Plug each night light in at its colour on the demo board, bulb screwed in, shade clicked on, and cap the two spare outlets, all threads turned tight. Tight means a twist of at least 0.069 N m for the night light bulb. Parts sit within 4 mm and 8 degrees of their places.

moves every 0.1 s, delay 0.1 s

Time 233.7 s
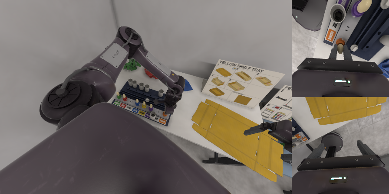C557 R608604260500600500572500430110e605515188 L533665321500600500527501596019e478552345 E544557

Re500500504 L499500500501558499500e502499500
Re500500504 L499500500501554500500e502501499
L499500500500545500500e501503499
L499500500500533500500
L499499500500517500500
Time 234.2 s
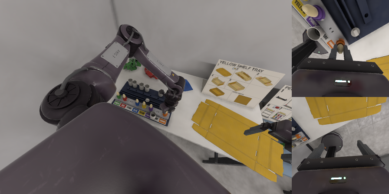C557 R608604260500600500572500430110e604515188 L532665321500600500594500534020e478551345 E544557

hold
hold
hold
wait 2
L499500498
hold
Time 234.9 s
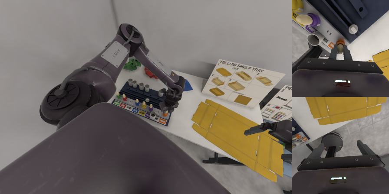C557 R608604260500600500572500430110e604515187 L532665321500600500597500526019e478551345 E544557

hold
L499499498500501500514
hold
hold
hold
L499500500
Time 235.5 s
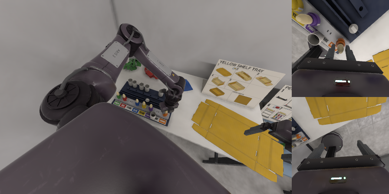C557 R608604260500600500572500430110e604515187 L532665321500600500597500526033e478551345 E544557

hold
hold
hold
hold
L499499500500476500500
L499499500500452500500
